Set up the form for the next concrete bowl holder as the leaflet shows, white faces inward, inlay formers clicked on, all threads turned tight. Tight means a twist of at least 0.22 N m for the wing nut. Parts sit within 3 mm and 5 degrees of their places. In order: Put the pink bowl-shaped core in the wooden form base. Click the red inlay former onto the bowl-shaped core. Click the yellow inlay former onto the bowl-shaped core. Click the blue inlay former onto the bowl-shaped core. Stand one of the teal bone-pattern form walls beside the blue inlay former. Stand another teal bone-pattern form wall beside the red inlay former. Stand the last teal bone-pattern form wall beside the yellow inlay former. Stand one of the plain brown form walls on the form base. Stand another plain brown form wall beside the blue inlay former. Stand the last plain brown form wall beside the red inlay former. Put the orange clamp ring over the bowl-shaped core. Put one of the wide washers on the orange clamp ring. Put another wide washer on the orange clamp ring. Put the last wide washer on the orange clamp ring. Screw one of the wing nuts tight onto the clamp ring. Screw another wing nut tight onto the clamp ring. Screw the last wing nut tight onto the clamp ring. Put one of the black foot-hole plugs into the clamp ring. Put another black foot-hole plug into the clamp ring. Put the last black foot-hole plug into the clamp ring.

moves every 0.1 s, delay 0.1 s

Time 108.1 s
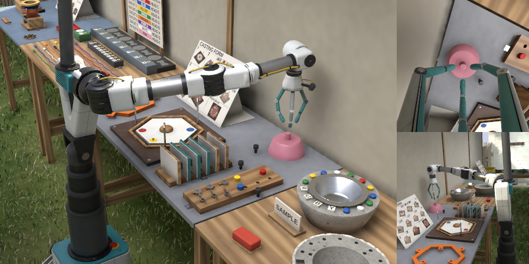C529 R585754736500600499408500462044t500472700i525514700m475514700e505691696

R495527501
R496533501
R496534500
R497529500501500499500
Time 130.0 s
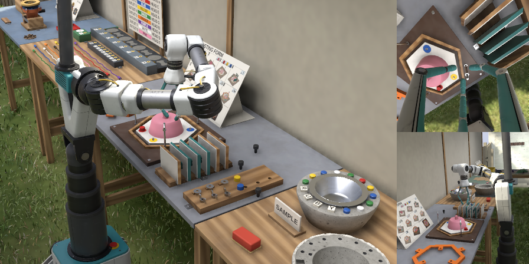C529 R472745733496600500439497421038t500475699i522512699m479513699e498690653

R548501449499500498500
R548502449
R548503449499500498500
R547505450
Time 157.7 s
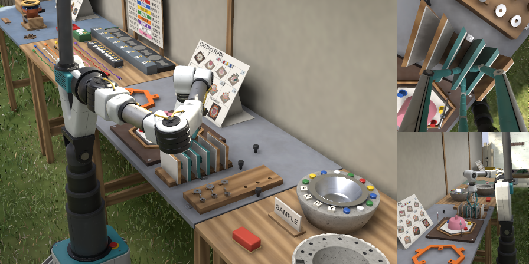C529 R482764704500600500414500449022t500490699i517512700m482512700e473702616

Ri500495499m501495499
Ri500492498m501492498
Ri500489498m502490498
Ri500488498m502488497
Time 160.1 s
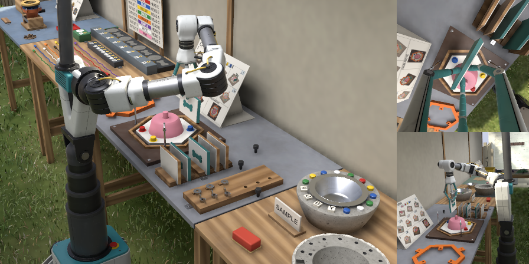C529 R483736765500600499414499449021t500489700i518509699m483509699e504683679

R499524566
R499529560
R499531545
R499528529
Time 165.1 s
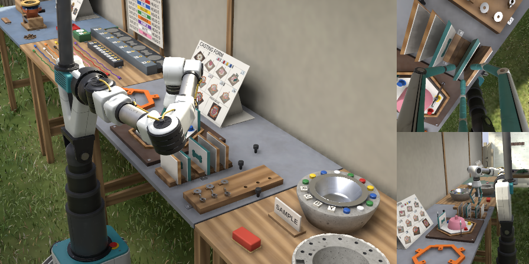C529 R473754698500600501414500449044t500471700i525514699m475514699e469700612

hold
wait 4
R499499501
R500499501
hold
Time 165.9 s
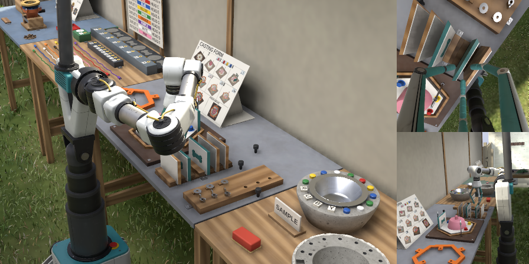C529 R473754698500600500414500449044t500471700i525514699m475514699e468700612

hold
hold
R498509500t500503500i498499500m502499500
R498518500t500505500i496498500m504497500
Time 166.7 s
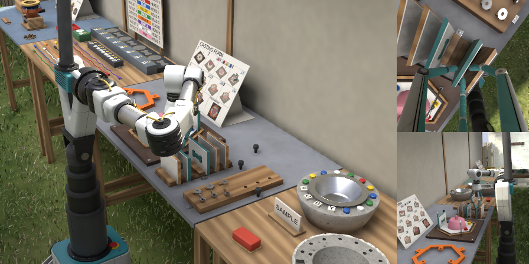C529 R473763698500600500414500449031t500479700i519511699m481511699e467701611

Rt500501500i499499500m501499500
Ri500500501
hold
hold
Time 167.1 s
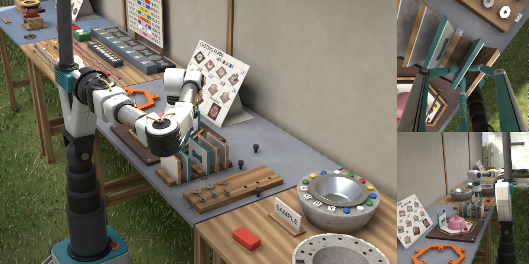C529 R473764698500600500414500449028t500480700i518510699m483510699e467701611

Rt500510499m500500501
hold
Rt500510499m501500500
Rt500510498
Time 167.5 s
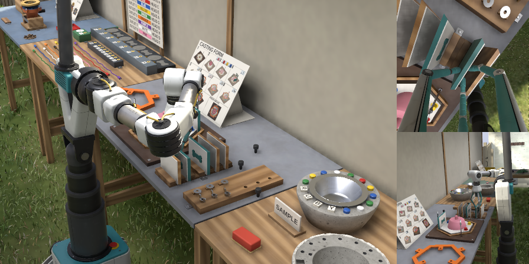C529 R473764698500600500414500449023t500488699i518511700m482511700e467701611

Rt500511497i499498500m501498499
Ri499496499m501496498
Ri499493498m502493497
Ri498491497m502490497
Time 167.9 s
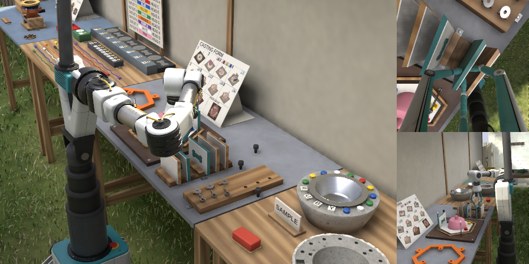C529 R473764698500600500414500449022t500492699i518513700m482513699e467701611

Ri498489498m502488498
hold
hold
R498488500
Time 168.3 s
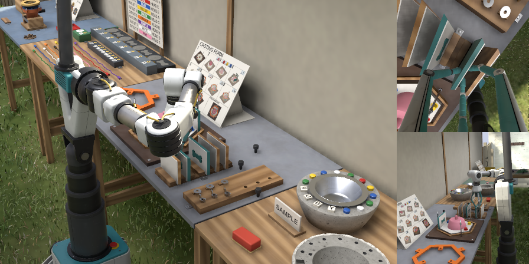C529 R473764698500600500414500449021t500489699i517509699m482509699e467701611

R498475501500499500500
R497456503500497500500
R495441507500493500500
R492433515500486500500e525486523
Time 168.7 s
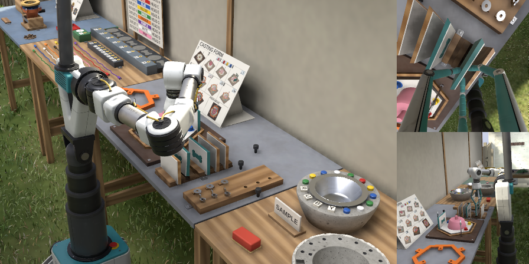C529 R473753699500600501415501447021t500489699i517509699m482509699e469700613

R487433523499477500500
R481440535499468500500e542472547
R476448545499462500500e546468558
R472459554499458500500e546467567
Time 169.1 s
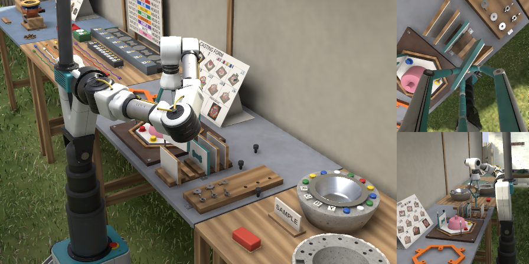C529 R469735707500600501432501427021t500489699i517509699m482509699e480694623

R468469559499457500500e542468574
R466480563500456500500e535471579
R465488565500456500500
R464494566500456500500
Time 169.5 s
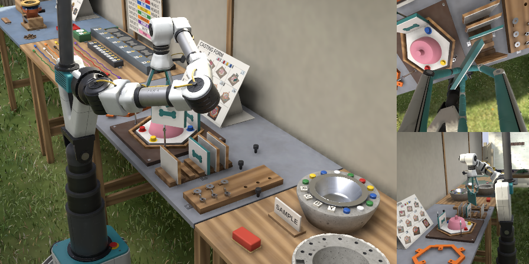C529 R460726726501600500474500403021t500489699i517509699m482509699e495682648

R464499566501456501500
R464503566501456501500e509488581
R465507566501456501500e502486575
R465511564501456500500e496490576
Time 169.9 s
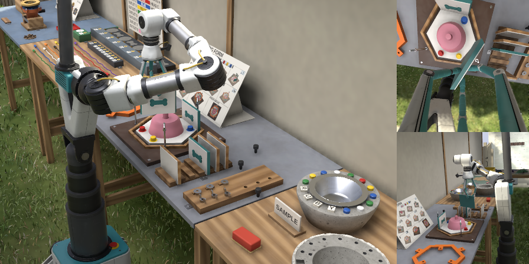C529 R449726748500600499524499403021t500489699i517509699m482509699e502677678

R466515564501456500500e495500574
R467522562501457500500
R469530559501459500500
R472540551501465500500
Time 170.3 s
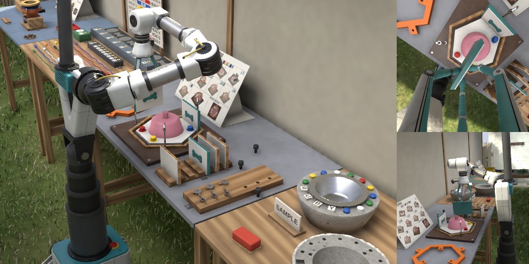C529 R439732769500600499567499426021t500489699i517509699m482509699e500674705

R477548542501473500500
R484547527501483500500
R491540516501491500500
R495525506501496500500
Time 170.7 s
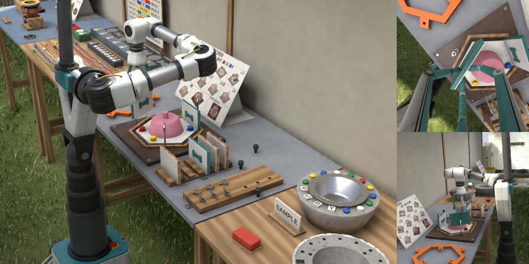C529 R432748782500600499586499450021t500489699i517509699m482509699e497685724

hold
R498504500
hold
hold
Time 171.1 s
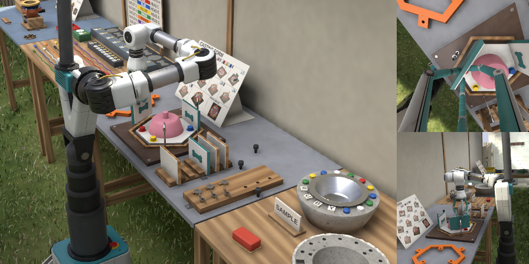C529 R432751783500600500587500451021t500489699i517509699m482509699e498687725

hold
hold
R499508500503499502500
R499518500505499503500
R500524500505499503500
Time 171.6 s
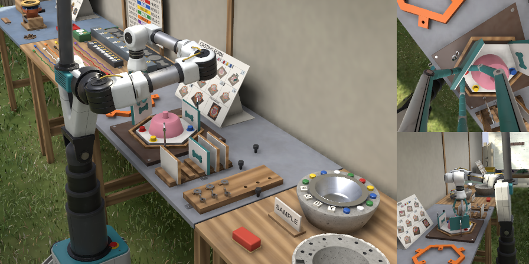C529 R432753783499600501587501451021t500489699i517509699m482509699e498688724

R500523500
R499519501
R498515500
R498509500
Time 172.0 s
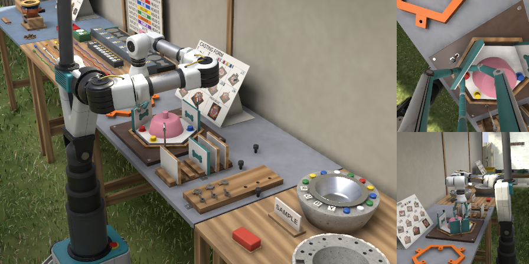C529 R432760783497600505588505452021t500489700i517509699m482509699e500694721

R498504500
hold
hold
Rt500505498i500501500m500501500
Rt500499500i500500501m500500501
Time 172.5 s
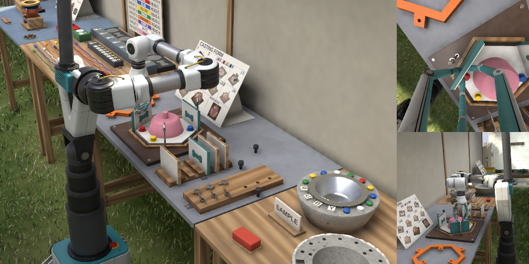C529 R432762783497600505588505452021t500489699i517510699m483509699e500695721

R499499501i501500500m499500500
Rt500498500i502499500m498499500
R500499500t500498500i503500499m497500499
R500498499t500498500i503501500m497501500
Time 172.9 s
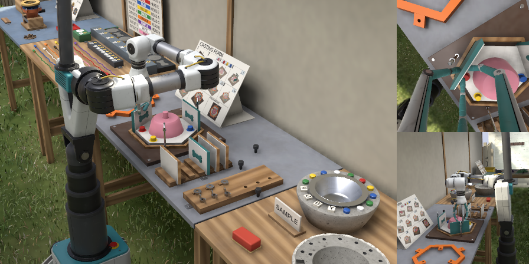C529 R432762783497600505588505452025t500487700i519510700m481510699e500695721

R500490499t500487500i507504500m493504500
R502480498t500486500i507505500m492505501
R511472493500499500500i505503500m495504501
R524470486500497499500i500501500m499501500e509485467
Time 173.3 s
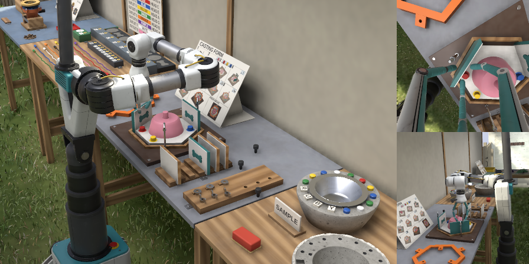C529 R433757782497600505588505452047t500472700i526515699m473515700e500693719

R538476476500493499500i498499500m502500500
R548484468500488499500m502499500
R552491462499483499500
R553495459499479498500
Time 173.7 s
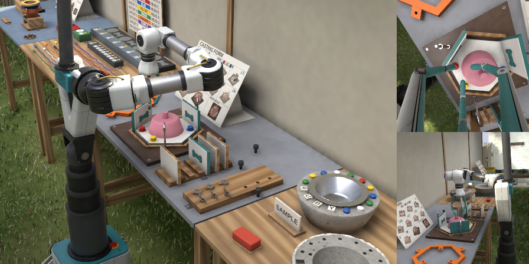C529 R445751775497600505591505460045t500472700i525514699m475514700e503691707

R551497457499477498500
R550498455499476498500e500510427
R547499453499475498500e495508427
R545499450498475498500
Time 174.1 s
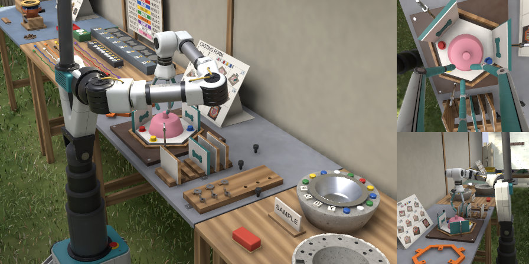C529 R465751758498600504599503488044t500472700i525514699m475514700e505695678

R543499448499474498500
R541499446498475498500
R538500445498475498500
R535500443498475498500
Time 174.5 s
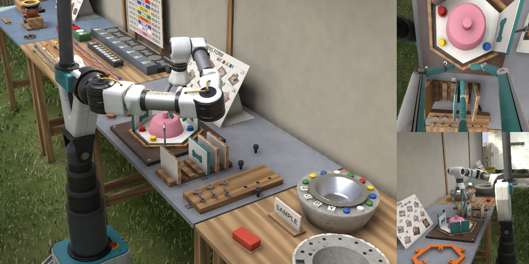C529 R477751743498600503599501513044t500472700i525514699m475514700e502697661

R533501441499475498500
R530502440499476498500
R527503439499479498500
R524504441498484499500
